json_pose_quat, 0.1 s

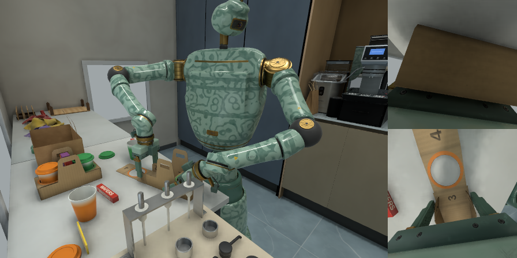R 429 -164 37, -2 0 -100, -100 0 2, 85. L 433 -23 25, 0 -81 -59, 100 0 0, 107. Base. Camera 967 355 456, -83 -46 -32, -49 87 1
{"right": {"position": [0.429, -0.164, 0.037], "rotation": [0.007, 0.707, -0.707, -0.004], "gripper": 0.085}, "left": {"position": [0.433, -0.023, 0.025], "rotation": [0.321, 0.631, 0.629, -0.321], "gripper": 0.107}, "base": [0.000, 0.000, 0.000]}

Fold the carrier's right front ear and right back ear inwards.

{"right": {"position": [0.430, -0.160, 0.035], "rotation": [0.007, 0.708, -0.707, -0.004], "gripper": 0.064}, "left": {"position": [0.432, -0.024, 0.020], "rotation": [0.328, 0.626, 0.625, -0.332]}}
